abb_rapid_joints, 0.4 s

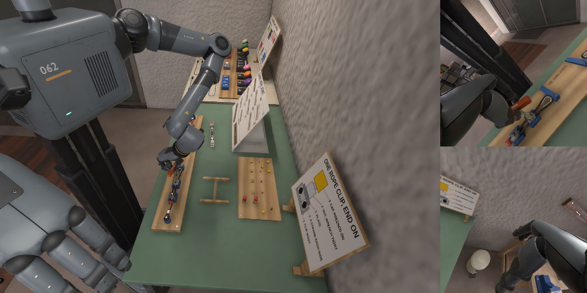R joints 27 50 8 138 55 -115 40, 477 -283 532, 0 0 -100, 100 0 0, 96, tips 17 -13 122, 29 106 123, 6 107 125, -18 107 121. L joints 53 60 -95 130 90 -65 -94, 238 130 132, 1 0 -100, 98 21 1, 9, tips 16 -33 123, 24 -58 125, 6 -59 124, -14 -43 56. Torso joints 863. Base. Camera 671 -299 794, -34 65 -68, 88 47 2
T_ROB_R: MoveAbsJ [26.5,50.5,7.6,137.7,54.7,-115.2,39.9], vmax, fine, tool0;
T_ROB_R: g_MoveTo 96.0;
T_ROB_R: Set_thumb [16.8,-12.7,121.9];
T_ROB_R: Set_index [29.1,106.0,123.5];
T_ROB_R: Set_middle [5.6,107.0,124.6];
T_ROB_R: Set_ring [-18.0,106.8,121.1];
T_ROB_L: MoveAbsJ [53.2,59.8,-95.1,129.5,89.6,-65.1,-94.5], vmax, fine, tool0;
T_ROB_L: g_MoveTo 8.6;
T_ROB_L: Set_thumb [16.4,-33.0,123.2];
T_ROB_L: Set_index [24.5,-57.7,124.6];
T_ROB_L: Set_middle [5.6,-58.6,124.0];
T_ROB_L: Set_ring [-13.6,-43.0,56.4];
Set_torso [863.3];
Set_base [0.0,0.0,0.0];

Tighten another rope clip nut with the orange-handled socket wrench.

T_ROB_R: MoveAbsJ [26.5,50.5,7.6,137.6,54.7,-115.1,39.9], vmax, fine, tool0;
T_ROB_L: MoveAbsJ [51.4,62.4,-94.0,130.4,89.4,-61.2,-89.9], vmax, fine, tool0;
T_ROB_L: g_MoveTo 11.0;
T_ROB_L: Set_thumb [16.4,-32.0,123.3];
T_ROB_L: Set_index [24.5,-58.7,124.6];
T_ROB_L: Set_middle [5.6,-60.3,124.3];
T_ROB_L: Set_ring [-13.5,-43.0,56.3];
Set_base [0.0,0.2,0.0];
